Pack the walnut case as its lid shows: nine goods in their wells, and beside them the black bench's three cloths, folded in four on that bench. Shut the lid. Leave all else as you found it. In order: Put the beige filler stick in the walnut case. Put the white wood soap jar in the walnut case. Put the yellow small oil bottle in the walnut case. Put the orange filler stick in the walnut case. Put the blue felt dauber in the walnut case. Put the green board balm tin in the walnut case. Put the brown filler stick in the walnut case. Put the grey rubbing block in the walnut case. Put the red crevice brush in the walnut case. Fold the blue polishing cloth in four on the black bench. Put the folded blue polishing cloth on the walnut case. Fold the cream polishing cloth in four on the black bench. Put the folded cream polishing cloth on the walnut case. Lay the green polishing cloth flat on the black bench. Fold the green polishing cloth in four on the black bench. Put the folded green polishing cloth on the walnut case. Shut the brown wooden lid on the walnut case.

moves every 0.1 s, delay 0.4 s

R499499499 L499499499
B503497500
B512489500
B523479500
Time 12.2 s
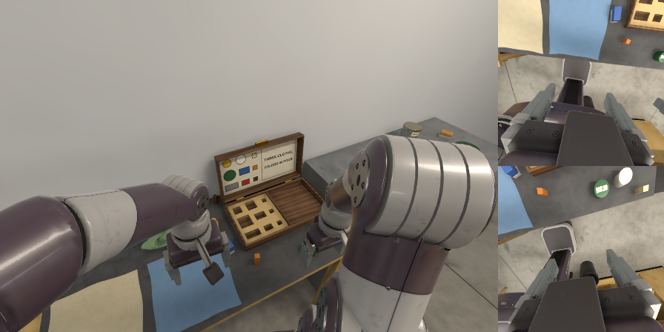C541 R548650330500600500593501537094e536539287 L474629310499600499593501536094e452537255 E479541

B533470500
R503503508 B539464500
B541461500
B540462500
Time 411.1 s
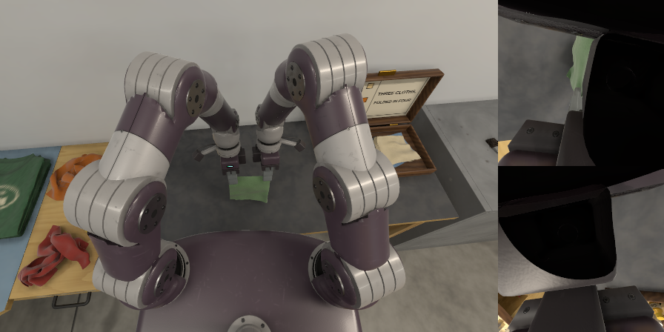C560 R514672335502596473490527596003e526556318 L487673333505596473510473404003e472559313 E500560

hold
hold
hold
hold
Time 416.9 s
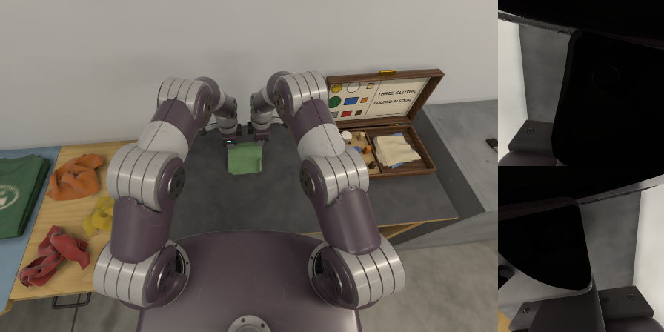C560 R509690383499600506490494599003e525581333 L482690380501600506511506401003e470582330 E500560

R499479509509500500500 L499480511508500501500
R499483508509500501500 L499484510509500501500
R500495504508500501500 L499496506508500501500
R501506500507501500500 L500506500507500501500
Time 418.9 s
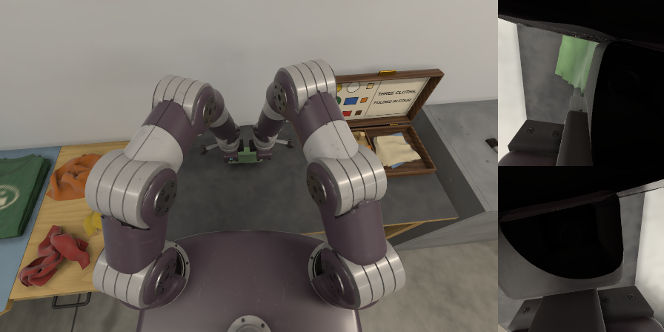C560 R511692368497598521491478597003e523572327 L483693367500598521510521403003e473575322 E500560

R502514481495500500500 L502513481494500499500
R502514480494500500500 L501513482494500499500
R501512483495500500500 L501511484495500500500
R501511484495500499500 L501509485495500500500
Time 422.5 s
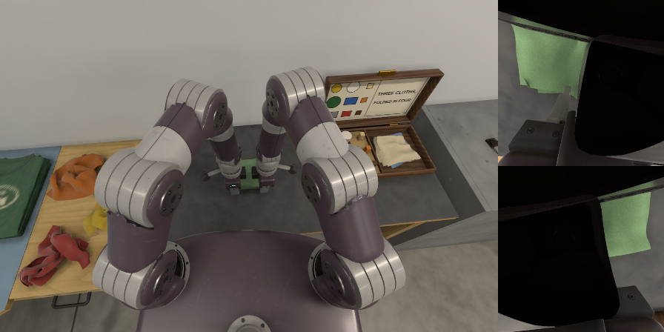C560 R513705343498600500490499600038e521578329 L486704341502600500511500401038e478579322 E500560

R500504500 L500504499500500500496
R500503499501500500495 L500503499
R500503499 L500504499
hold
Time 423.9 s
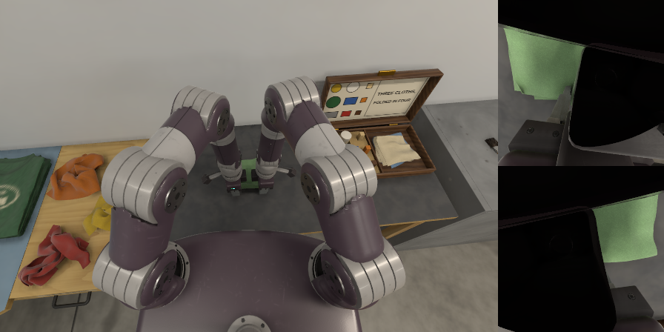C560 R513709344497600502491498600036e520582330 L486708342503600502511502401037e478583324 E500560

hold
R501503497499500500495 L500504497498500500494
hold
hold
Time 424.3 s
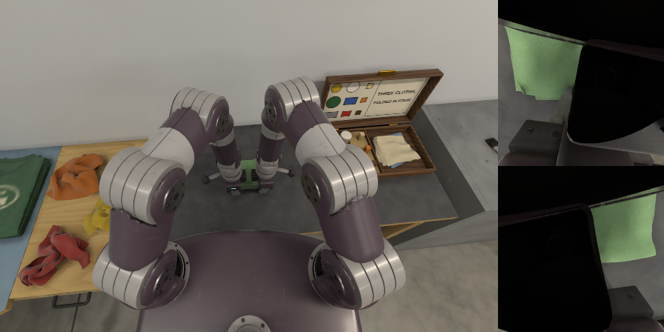C560 R513709344497600502491498600032e520582330 L486708342504600503511502401032e478583324 E500560

hold
R501503497498500499493 L500504497499500500495
hold
R501503497499500500500
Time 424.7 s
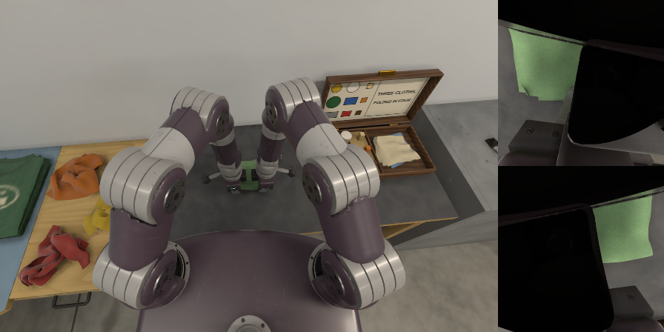C560 R513709344497600502491497600022e521582329 L486708342503600502510502401021e478583324 E500560

hold
R501503497499500500495 L500504497498500500494
hold
hold
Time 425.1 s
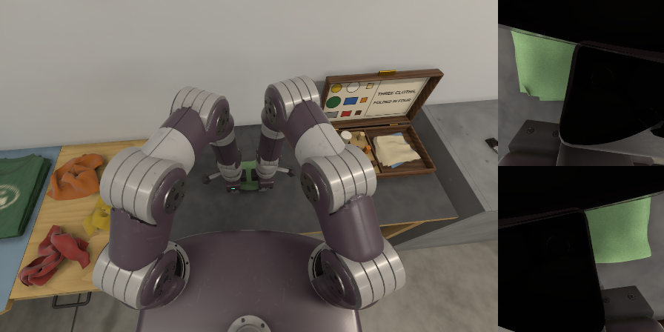C560 R513709344497600501491498600016e520582330 L487708342503600503510502401017e478583324 E500560

hold
R501503497499500499495 L499504498499500500496
hold
hold
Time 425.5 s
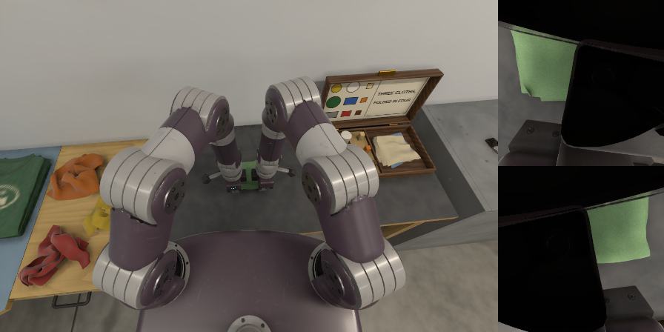C560 R513709344497600501491498600013e521582330 L487708342503600502510501400012e478583324 E500560

R500504498500500500500
R500504498500500500497 L499504498500499500495
L499504498500499500495
R501503497
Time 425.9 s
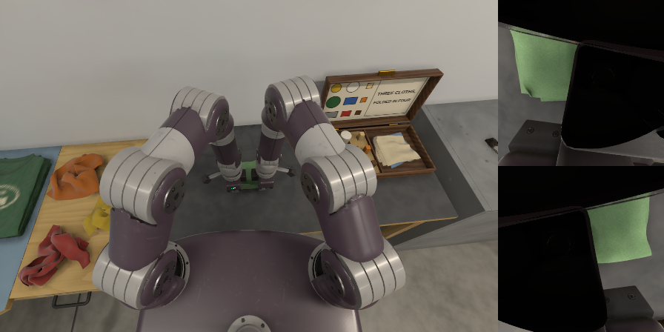C560 R513709345497600501491499600008e520582331 L486708342503600502510501400009e478583324 E500560

hold
hold
R501503498499499499490 L499504499499500500490
hold
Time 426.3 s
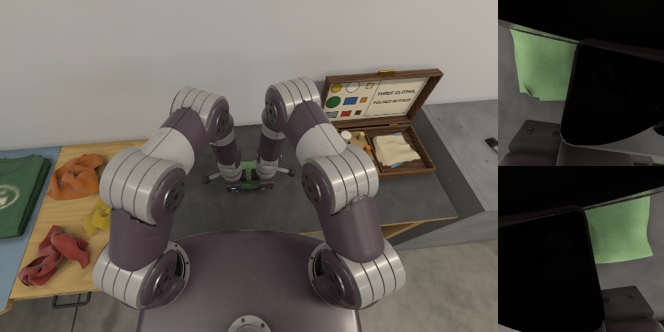C560 R513709344497600502491498600005e520582330 L486708342503600502511502401004e478583324 E500560

hold
hold
hold
hold
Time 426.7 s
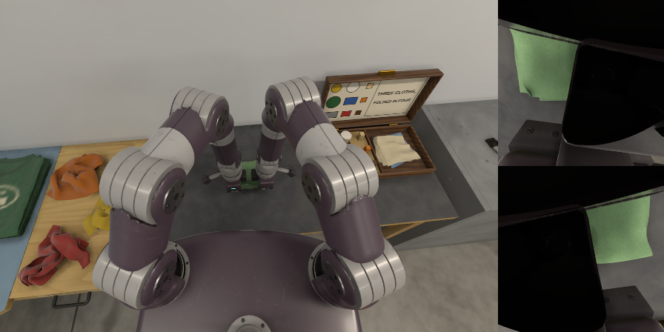C560 R513709345497600501490498600004e520582330 L486708342504600502511501401004e478583324 E500560

hold
R501496498 L499497500
R501488499 L499489501
R500483501 L499484502
R501482500 L499481501
R501481500 L500481501
R501481500 L500481501499500500500
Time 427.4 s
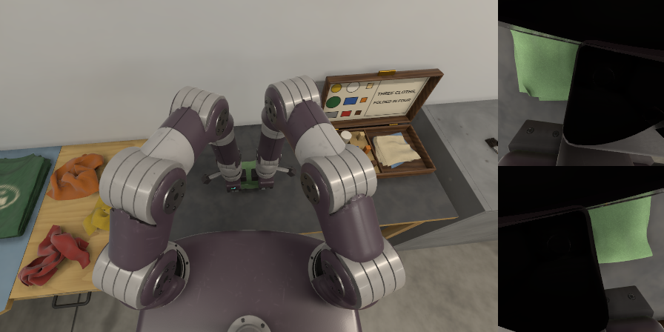C560 R513708344497600501490499600004e520582330 L486707342504600501511501401004e478582324 E500560

R502480501 L501479502
R502478502499500500500 L501478501
R503474501 L502474501
R504472501 L503471502
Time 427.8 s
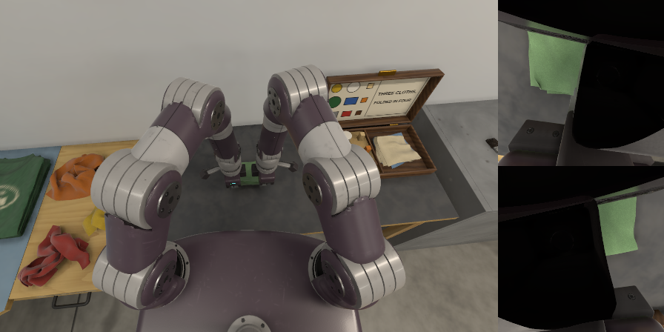C560 R513700345497600501490499600004e521574328 L486700342504600501511501401004e477576321 E500560

R505470501 L504470501
R507471500 L506471500
R511472498499500499500 L510472498
R515474496 L514473496498500500500
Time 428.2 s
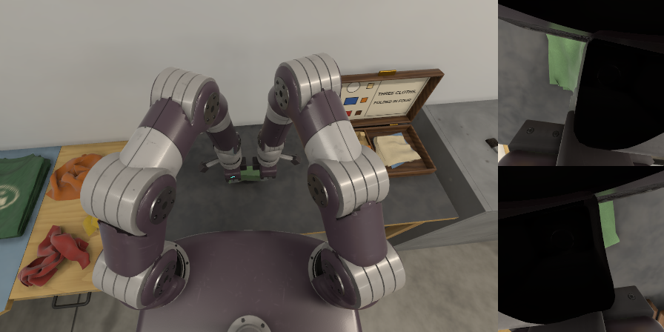C560 R514691346497600500490499600004e524566324 L487690343504600501511500401004e475568318 E500560

R520476494498500499500 L519476493497500500500
R523479492497500499500e515483492 L522478492497500500500e504495494
R525480491497500499500 L524480491497500500500
R523482491498499499500 L523481490
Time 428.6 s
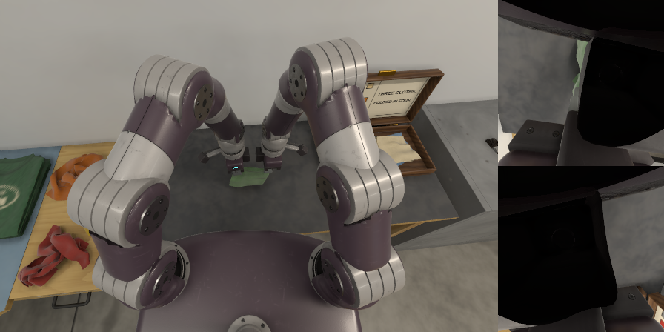C560 R517678346497600500490500600004e528556318 L490677344504600501511501401004e475559312 E500560

R519485492498499499500 L518484492498500500500
R514488494 L513488494
R507494497499500499500 L507494496
hold
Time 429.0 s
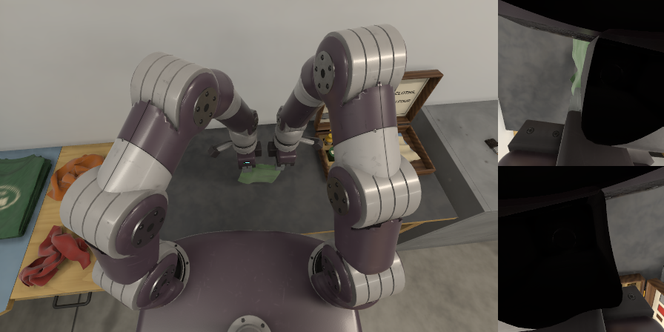C560 R527668343497600497490503599004e537548312 L500668341504600497511497401004e478554305 E500560

hold
hold
hold
R500499499
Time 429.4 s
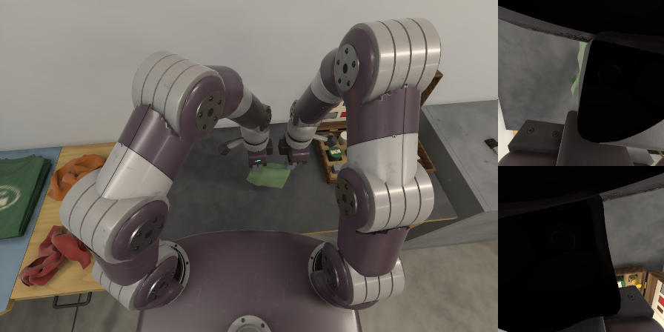C560 R532664342497600495490505599004e539546310 L505663339503600496511495401004e479553304 E500560

hold
hold
hold
hold
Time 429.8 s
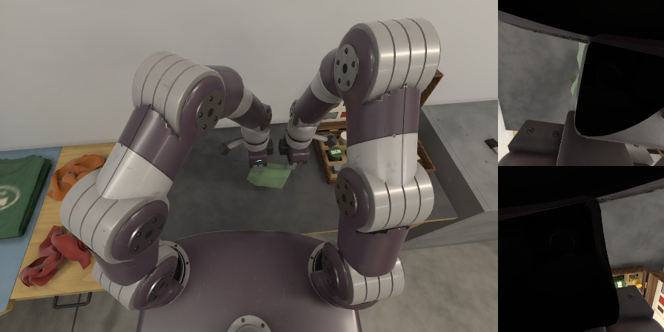C560 R532664342497600495490505599004e539546310 L505663339504600496511495401004e479553303 E500560

hold
hold
B500498500
B500493500
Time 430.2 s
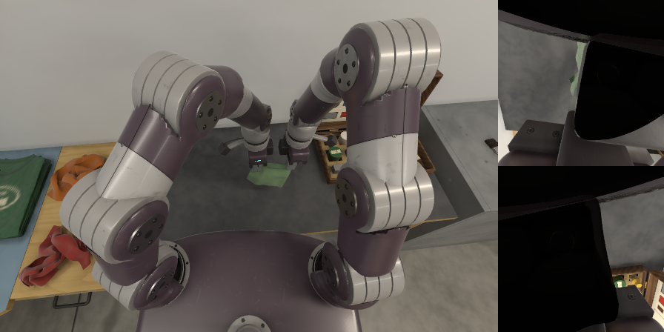C560 R532664342497600495490505599004e539546310 L505663339504600496511495401004e479553304 E500560

B500486500
B501478500
B501470500
B501463500
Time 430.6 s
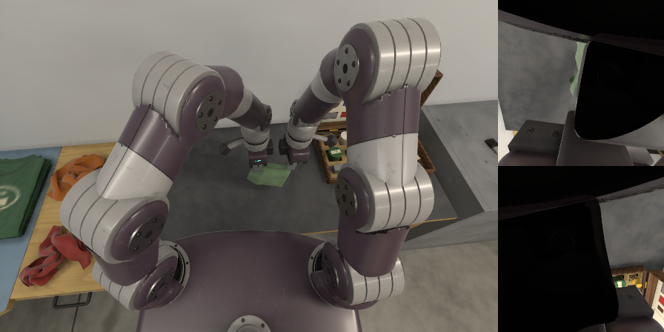C560 R532664342498600495490505599004e539546310 L505663339504600496511495401004e479553304 E500560

B501456500
B501450501
B501445501
B502440500
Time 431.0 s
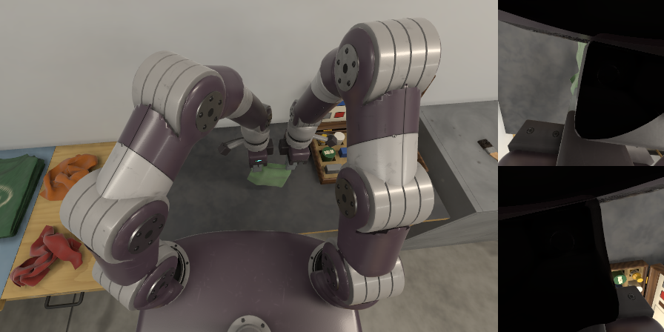C560 R532664342498600495490505599004e540546310 L506663339504600496511495401004e480553304 E500560

B502436500
B502433500
B502430501
B502430501
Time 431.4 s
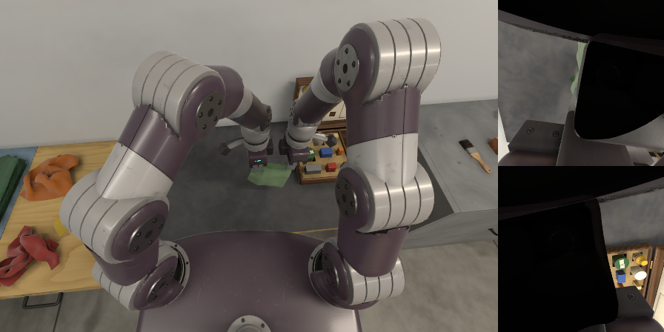C560 R532664342498600495490505599004e540546310 L505663339504600496511495401004e480553304 E500560

B501429500
L499500499 B501429500
B502430500
B502432500
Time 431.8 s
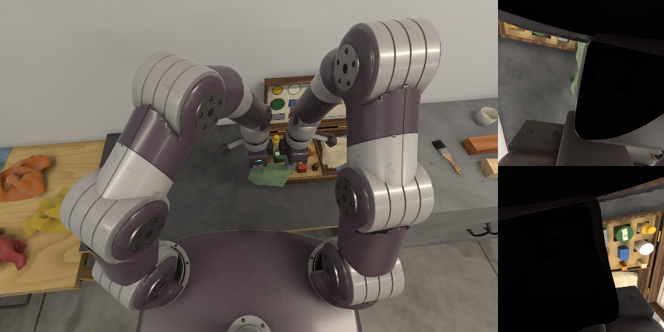C560 R532664342497600495490505599004e539546310 L505663339504600496511495401004e479553303 E500560

B501437500
B501440501
B502445501
B502449500
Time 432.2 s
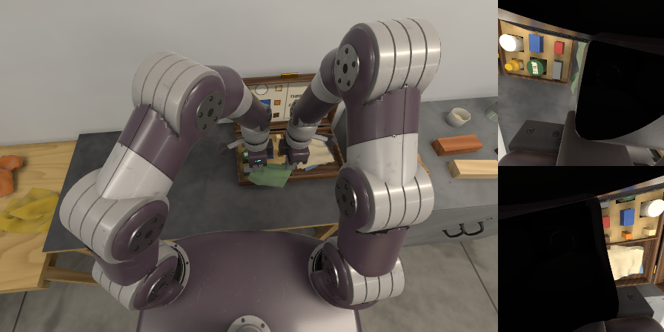C560 R532664342497600495490505599004e539546310 L505663339504600496511495401004e479553304 E500560

B501456500
B501463500
B501469500
B500476500
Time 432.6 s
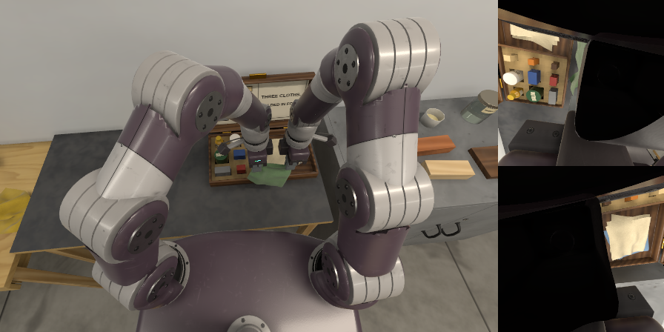C560 R531664342497600495490505599004e538546310 L505663339504600496511495401004e478553304 E500560

B500484500
B500492500
hold
hold
